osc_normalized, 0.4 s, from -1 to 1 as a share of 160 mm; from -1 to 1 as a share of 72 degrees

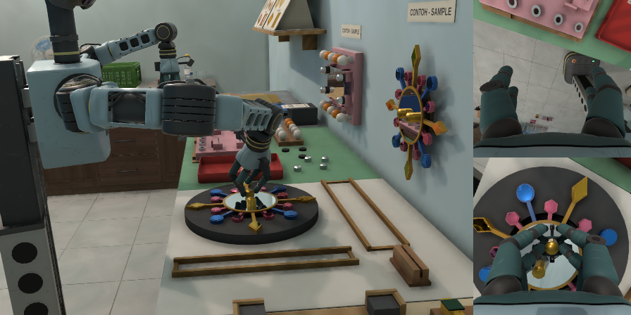R 447 -169 64, -8 41 -91, 98 20 0, 16, tips 19 -16 131, 19 16 131, -19 18 132, -19 -19 132. L 382 395 227, 0 0 -100, 0 -100 0, 112, tips 19 66 131, 19 -66 131, -19 -66 131, -19 66 131. Base. Camera 53 -1240 488, 31 90 -29, 94 -34 -4

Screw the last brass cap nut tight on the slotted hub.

[0.065, -0.025, -0.002, -0.002, 0.000, -0.625, 0.71, 0.000, 0.000, 0.000, 0.000, 0.000, 0.000, 0.000, -0.005, -0.006, 0.000, 0.016, -0.006, -0.002, 0.001, 0.001, 0.000, 0.000, 0.000, -1.00, 0.000, 0.000, 0.000, 0.000, 0.000, 0.000, 0.000, 0.000, 0.000, 0.000, 0.000, 0.000, 0.000, 0.000, 0.000]
